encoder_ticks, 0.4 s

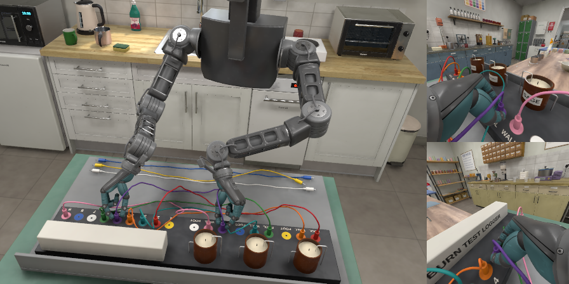R joints 41 14 -29 73 -5 -67 98, 760 -204 78, 52 33 -79, 52 -85 -1, 6, tips 15 31 124, 16 62 125, 7 42 72, -10 41 65. L joints 72 21 -92 80 21 -89 148, 690 122 75, 57 -12 -81, -33 -94 -10, 8, tips 15 -31 125, 16 -63 126, 7 -44 70, -10 -40 65. Torso joints 493. Base. Camera 1387 269 899, -78 -21 -59, -28 96 3
2515,2203,1713,2875,1988,1291,3167,6,15,31,124,16,62,125,7,42,72,-10,41,65,2867,2287,1004,2957,2289,1039,3732,8,15,-31,125,16,-63,126,7,-44,70,-10,-40,65,493,0,0,2048

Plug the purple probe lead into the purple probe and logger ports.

2515,2208,1718,2897,1995,1272,3158,9,15,31,125,14,64,125,7,44,73,-10,40,66,2875,2296,1012,2977,2294,1024,3726,8,15,-30,124,15,-62,125,6,-44,74,-10,-40,66,494,0,0,2048
